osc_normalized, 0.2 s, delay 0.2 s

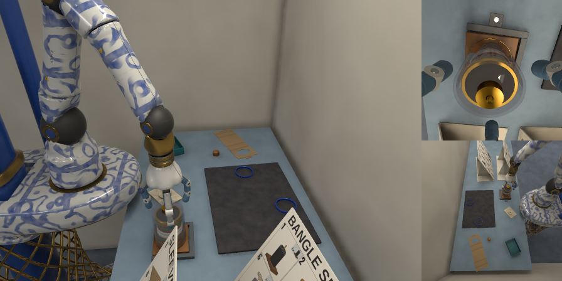R 327 -148 126, 1 1 -100, 93 -38 1, 96, tips 0 -56 146, 49 28 147, -49 28 147. Base. Camera 395 -754 673, 7 86 -50, 100 -9 -2

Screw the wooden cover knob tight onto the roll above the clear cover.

[0.092, 0.230, 0.075, -0.017, -0.027, 0.099, -0.19, 0.000, 0.020, 0.000, -0.021, -0.010, 0.000, 0.021, -0.010, 0.000, 0.000, 0.000, 0.000]
